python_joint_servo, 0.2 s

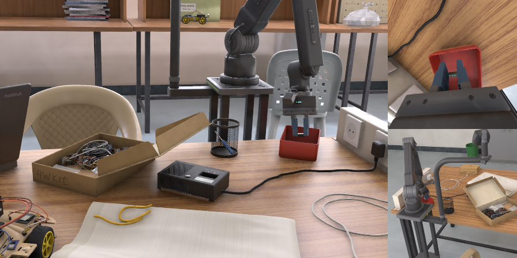R joints -22 31 132 91 -8 142, 305 96 825, 32 -2 -95, -50 -85 -15, 20. Camera 1523 -513 1249, -93 22 -31, 22 98 3
arm.servo_j([-0.386, 0.541, 2.298, 1.590, -0.144, 2.470])
arm.gripper.move(0.020)

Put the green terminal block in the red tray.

arm.servo_j([-0.434, 0.665, 2.235, 1.617, -0.204, 2.439])
arm.gripper.move(0.014)
